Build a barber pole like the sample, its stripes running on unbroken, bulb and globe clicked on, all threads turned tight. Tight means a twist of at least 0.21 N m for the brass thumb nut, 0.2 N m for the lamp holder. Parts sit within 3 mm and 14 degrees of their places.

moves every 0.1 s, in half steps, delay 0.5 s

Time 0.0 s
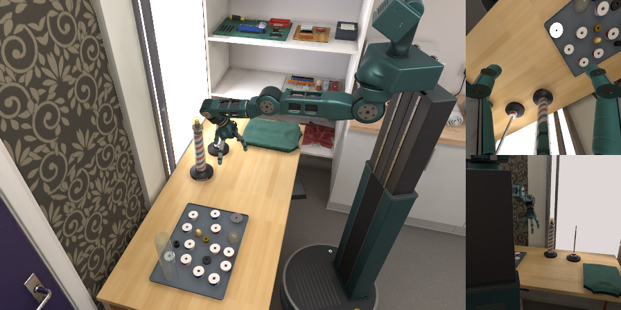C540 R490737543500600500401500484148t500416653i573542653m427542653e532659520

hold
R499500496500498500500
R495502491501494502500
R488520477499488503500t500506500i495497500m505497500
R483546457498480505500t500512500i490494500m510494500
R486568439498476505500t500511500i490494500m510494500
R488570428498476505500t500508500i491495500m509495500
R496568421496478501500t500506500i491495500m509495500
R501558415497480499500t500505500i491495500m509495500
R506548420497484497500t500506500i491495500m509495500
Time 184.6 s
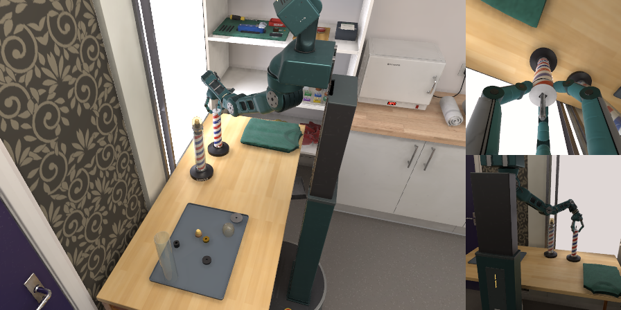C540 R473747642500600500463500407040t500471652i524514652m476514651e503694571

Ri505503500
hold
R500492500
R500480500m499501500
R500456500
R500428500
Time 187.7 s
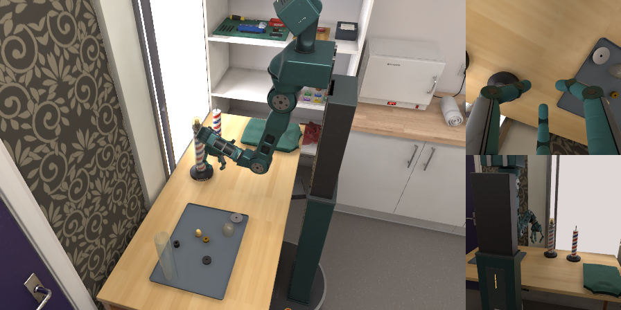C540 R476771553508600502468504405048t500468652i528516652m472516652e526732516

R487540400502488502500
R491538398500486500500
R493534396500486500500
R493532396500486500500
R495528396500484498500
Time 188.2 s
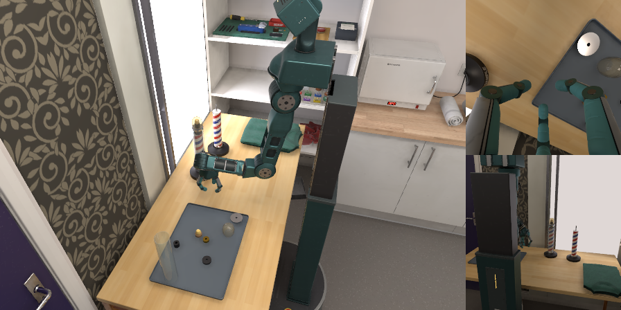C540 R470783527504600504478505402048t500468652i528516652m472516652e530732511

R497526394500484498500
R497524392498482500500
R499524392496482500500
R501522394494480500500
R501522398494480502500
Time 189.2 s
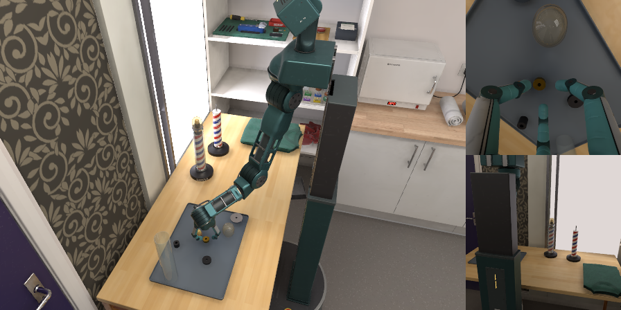C540 R467800472503600507507507401048t500468652i528516652m472516652e517727490

R500512490
R500506496498500500500
hold
hold
hold
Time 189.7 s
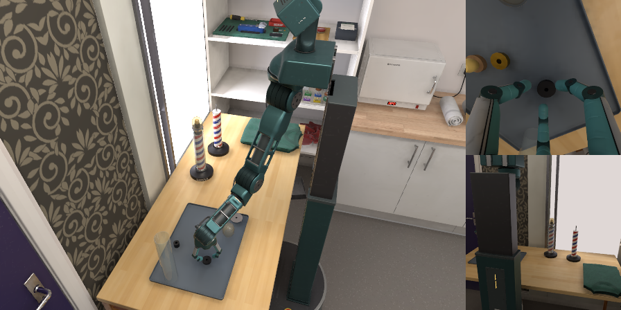C540 R468806453501600502520501402048t500468652i528516652m472516652e512721478

hold
hold
hold
R498504498
R498508496
R496514496
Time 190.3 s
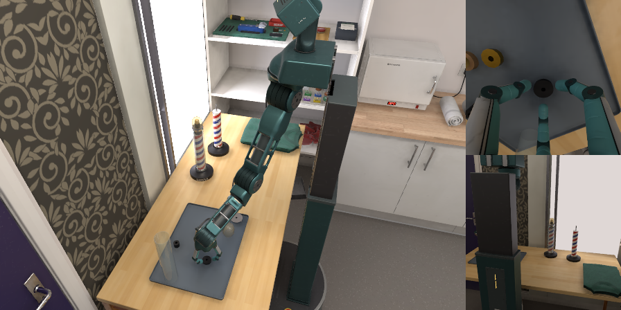C540 R468807451500600500520500402048t500468652i528516652m472516652e512720477

R498518498
R500516500
R500510500t500502500i498499500m502499500
R500504500500498500500t500508500i493496500m507496500
Rt500501500i499499500m501499500
Rt500504499i494497498m506497498
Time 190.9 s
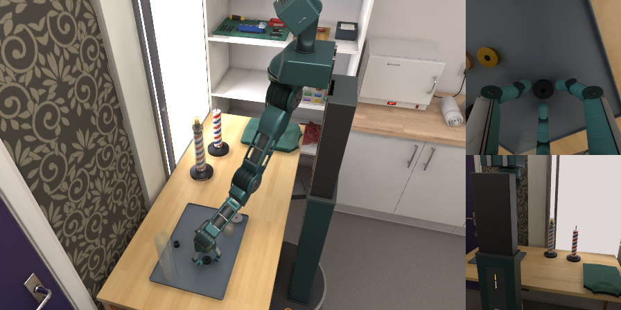C540 R468810451500600500520500402048t500468652i528516652m472516652e510718475

Rt500508497i490494496m510494496
Rt500510497i489493496m511493496
hold
Rt500504499i494497498m506496498
R500502500t500503500i496498499m504497499
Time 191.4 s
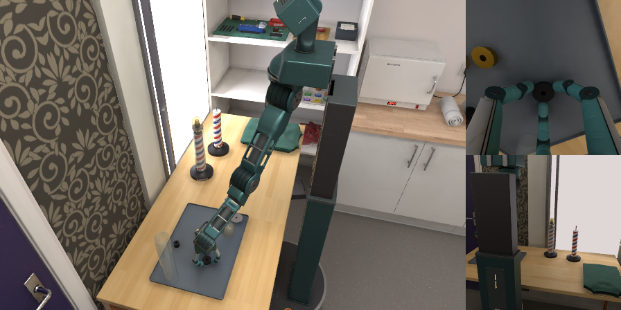C540 R468812451500600500521500402040t500471652i524514652m475514652e508716473

Rt500503499
hold
R500500500
R500496500
R498488502
R488470516m505497498
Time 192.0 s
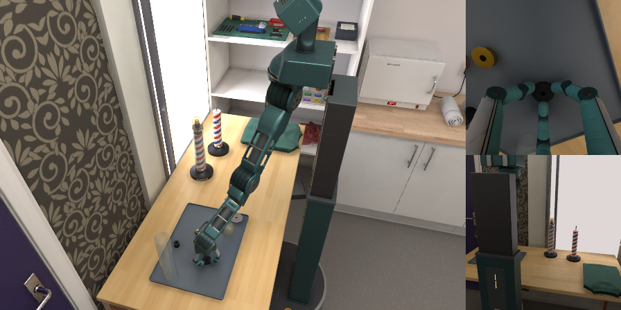C540 R468811451500600500521500402033t500475652i521512651m478512651e508716473

R478456534500502500500t500503500i496498499m504498499
R462454558502504500500t500504500i496498499m504498499
R445456578502504500500t500498502i503502503m497502503
R439458588502504500500t500497501i503502502m497502502
R441456588502504500500t500502499i497499499m503499499
R464470558t500500501i501501501m499501501
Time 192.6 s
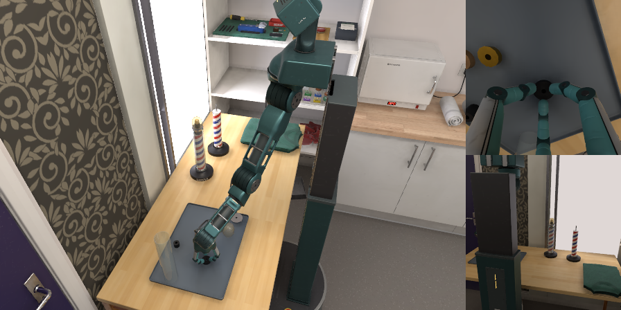C540 R466808452500600500521500402025t500478651i517510650m482510650e510719476

R486488522t500500501i502501501
hold
hold
R502492494500500500500t500497500i503502500m497502500
R508488488t500491500i508505500m492505500
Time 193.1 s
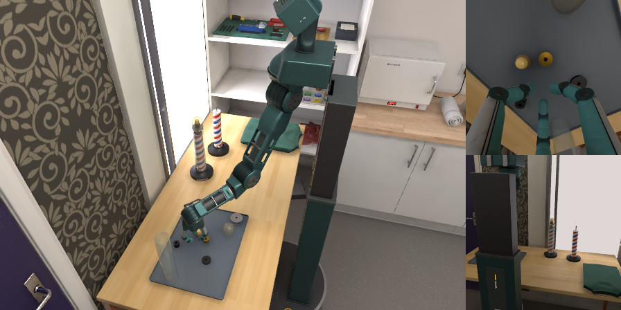C540 R453796471501600501518501402024t500478651i517510651m483510651e510723489

R520502468t500490500i509505500m491505500
R534520446
R542532432
R546536428500498500500
R542534438498498500500
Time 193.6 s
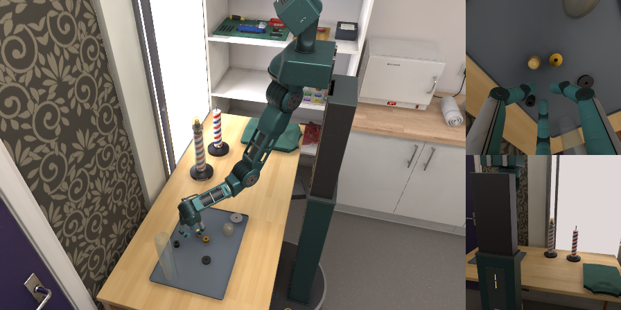C540 R452794474501600502517502402028t500477652i519511652m481511653e509724490

R536532452498496500500
R526526466
R518522480498498500500
R508518490
R504516496498498500500
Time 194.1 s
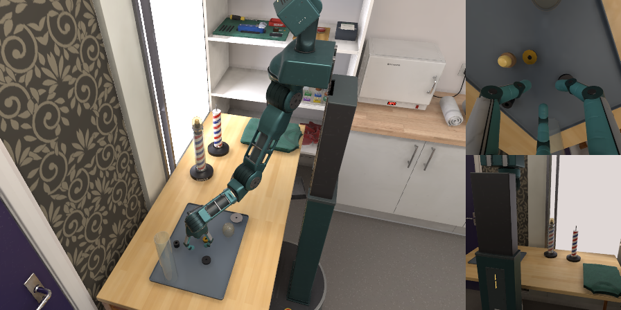C540 R461799460501600502518502402048t500468652i528516652m472516653e511722483

R500508498
hold
hold
hold
hold
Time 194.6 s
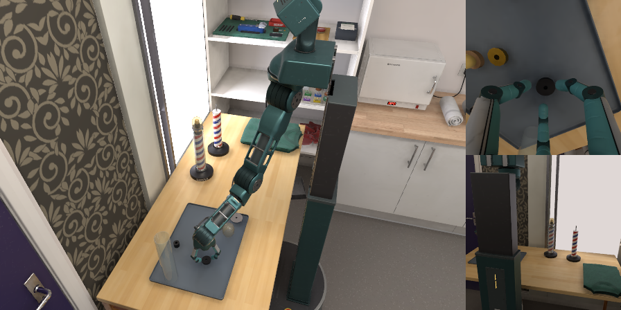C540 R467806452500600501520501402048t500468652i528516652m472516653e511720477

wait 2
R502506498
R502510494
R500516494
R498518498
R500516500
R500510500t500503500i498499500m503498500
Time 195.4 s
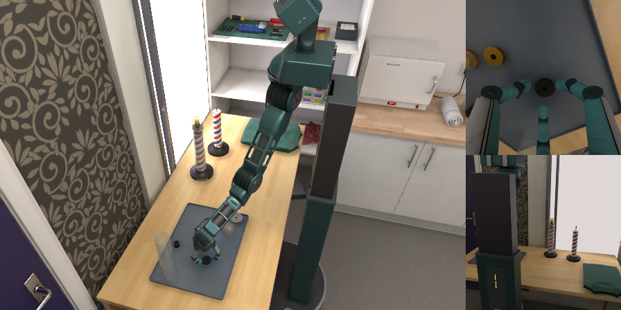C540 R467807452500600500521500402048t500468652i528516652m472516653e511720477

Rt500508500i493496500m508496500
Rt500501500i498499500m502499500
R502502502500500500500t500505499i494496498m507496498
Rt500508497i490494496m511494496
Rt500510497i489493496m512493496
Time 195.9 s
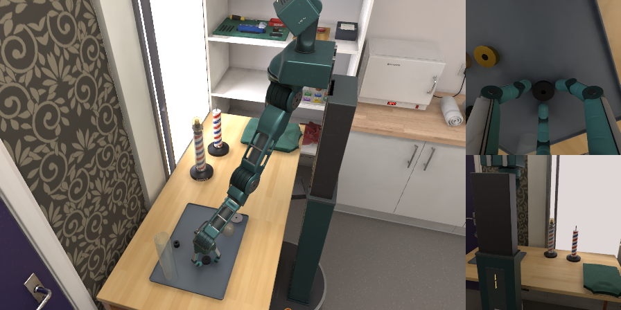C540 R467811451500600500521500402048t500468652i528516652m472516653e508716473

hold
hold
hold
R500496500
R498486502
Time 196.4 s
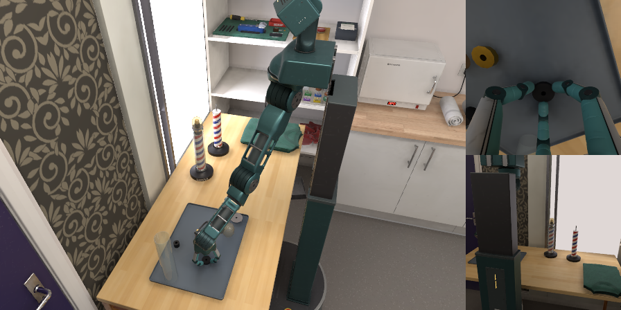C540 R467812451500600500520500402034t500474652i522513651m478512652e508716473

R488470516
R476458534502502500500
R460456558502504498500
R443460578502504498500
R435462588502504498500
R437462588502504500500
R439460586502504500500
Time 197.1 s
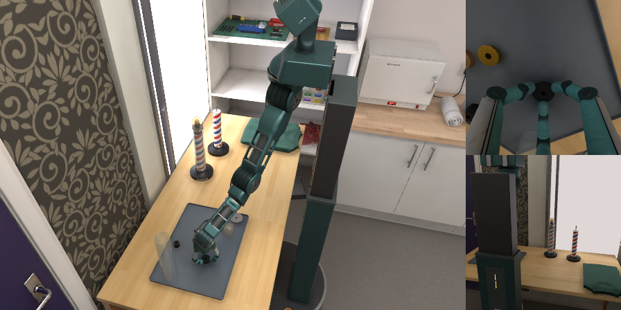C540 R466809452500600500521500402033t500475652i521512651m479512652e510719476

R441456586
R443452586500502500500
R445450586
R447448588
R449446588
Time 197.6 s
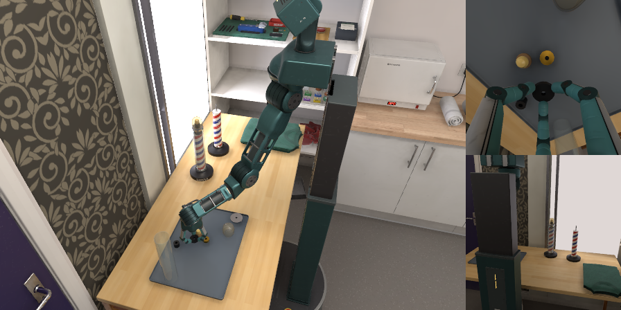C540 R452797471501600501517501401033t500475652i521512651m479512652e508722488

R455446588
R459444590502502500500
R463444590
R465442592
R469442594
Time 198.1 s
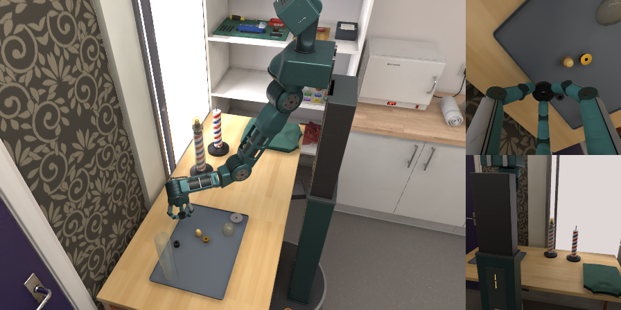C540 R437785495502600501515501401033t500475652i521512651m479512652e501721497

R473442594
R477442594
R481442594
R485442596
R489442596
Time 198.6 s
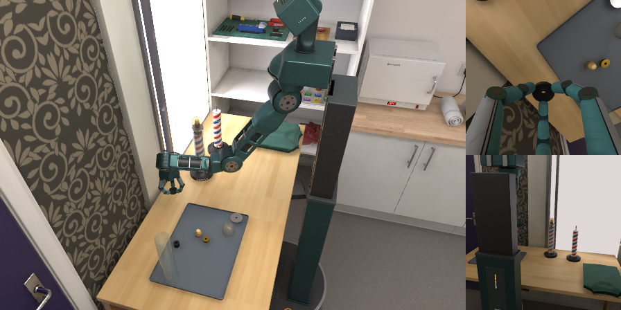C540 R426770519502600501515501401033t500475652i521512651m479512652e493717506

R493440596
R497440598502500502500
R501442598
R507444598
R513446598500500502500
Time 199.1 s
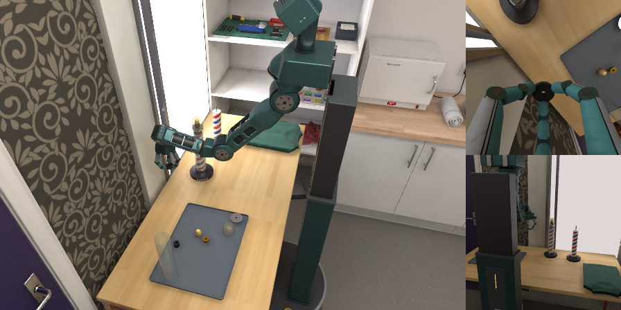C540 R421754544502600501515501401033t500475652i521512651m479512652e486711518

R519448598
R525452600t500506498i491496496m511494495
R531456598500498502500
R539460598i491496496m510495495
R547464596i491496496m510495495
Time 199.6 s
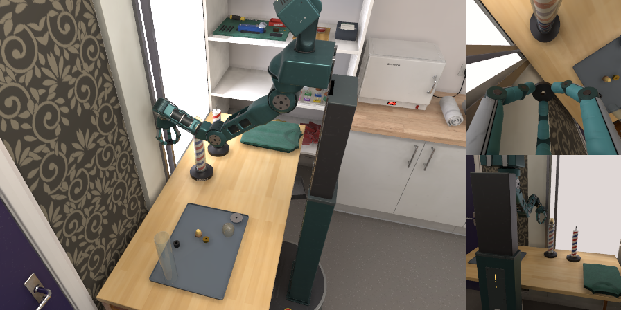C540 R420739570501600502515502401033t500475652i521512651m479512652e481703532

R555472594i491496497
R561480592
R569486588500500500500i491496497
R575494585i490496496
R579504579
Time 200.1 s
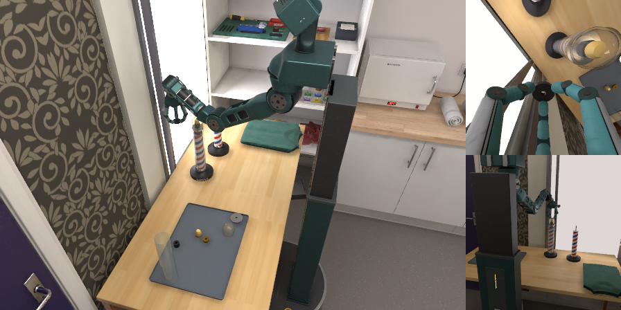C540 R428727596500600501516501401033t500475652i521512651m479512652e482696547

R584510575
R586516567500500500500
R582520557
R564518542
R544516526
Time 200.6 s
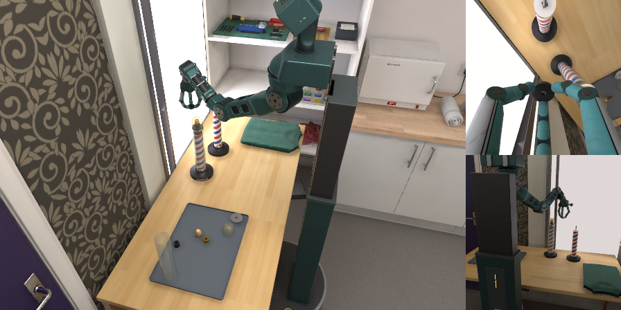C540 R445722621500600501516501401033t500475652i521512652m479512651e491693561

R526516514
R518516508
R508510504
hold
hold
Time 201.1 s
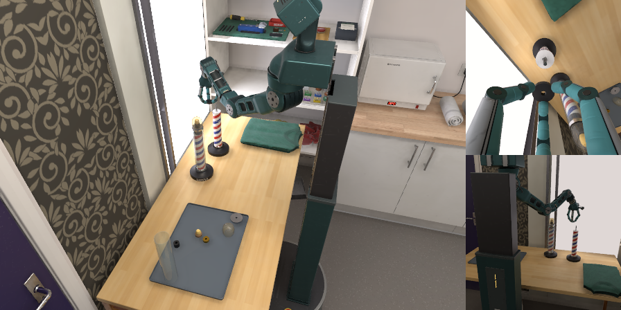C540 R466726637500600501516501401033t500475652i521512652m479512651e503695570

hold
hold
hold
R500500500498500500500
hold
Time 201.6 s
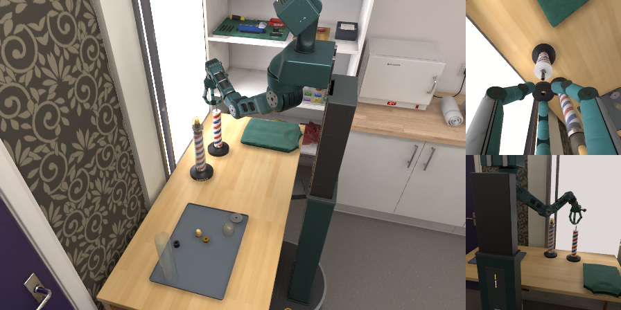C540 R470729640500600501516501401033t500475652i521512652m479512651e506697570

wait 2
R510500508i490496496m510495496
R518502516i490496496m510495496
R518508516i490496496m510495496
R514512510i490496496m510495496
R508516506i490496496m510495496
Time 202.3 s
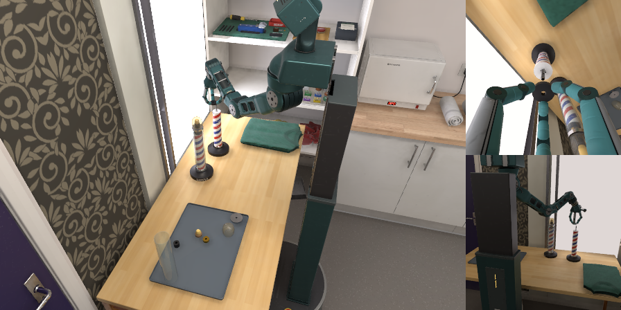C540 R470729640500600500516500401033t500475652i521512652m479512651e505697571

R502518502i490496496m510495496
R498526498i490496496m510495496
R500536498i490496496m510495496
R500542500i490496496m510495496
R502542500i490496496m510495496
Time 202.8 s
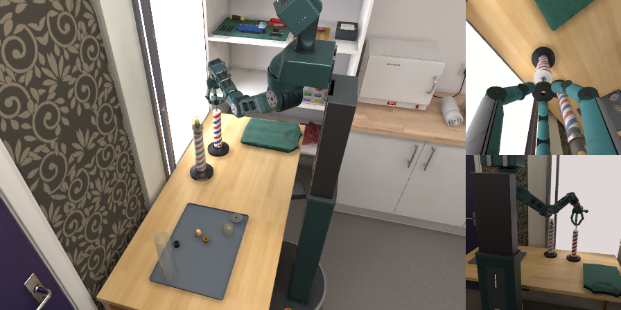C540 R474731643500600500516500401033t500475652i521512652m479512652e507696572

R500532500i490496496m510495496
R500520500i490496496m510495496
R500508500i490496496m510495496
Ri490496496m510495496
Ri490496496m510495496
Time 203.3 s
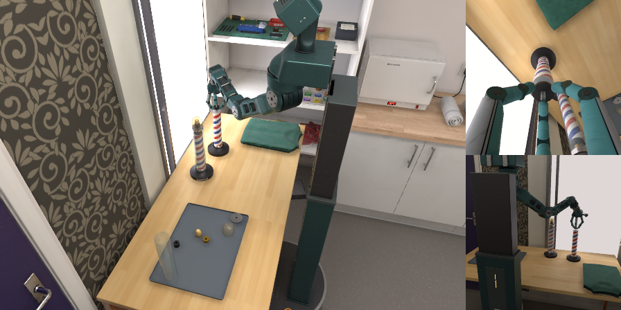C540 R474739643500600500516500401033t500475652i521512652m479512652e508699571

R500500500i490496496m510495496
Rt500505498i493497497m507496497
Rt500502499i497499499m503499499
Rt500499500i501500500m499500500
Rt500499500i501501500
Rt500498500i502501500m499501500
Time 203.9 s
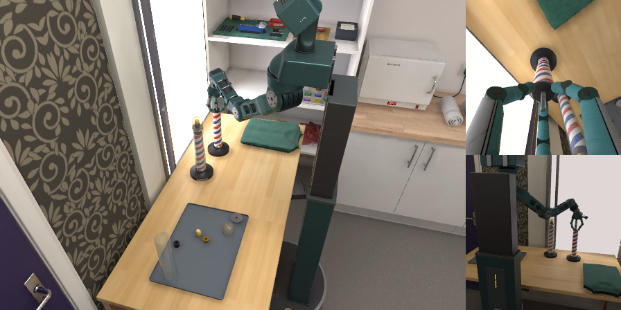C540 R474743643500600500516500401033t500475652i521512652m479512652e509700570

Rt500498500i502501500m498501500
R500498498t500496500i503502500m496502500
R500484498
R502466498502500500500t500499500m499500500
R510438494506500500500t500504499i496498499m505497499
R520422480508500500500t500501501i499500501m501499501
R526440454510500498500t500501500i499499500m501499500
R528476428510500496500t500504499i495497498m505497498
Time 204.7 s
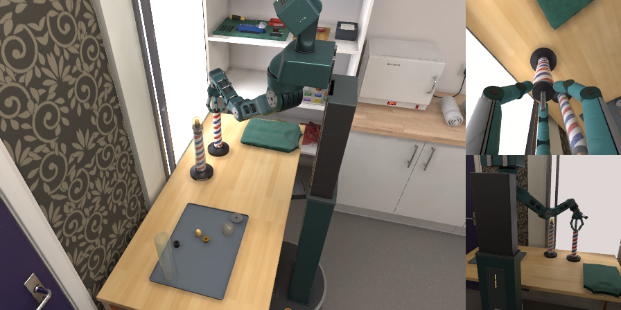C540 R474743643500600500516500401042t500470652i525514652m475515652e509700570

R525516408506502496500t500501500i499499500m502499500
R517540398502502494500t500503499i496498499m505497499
R511554396t500498501i503501502m497502502
R507556398498502496500m496502501
R505556400496502496500
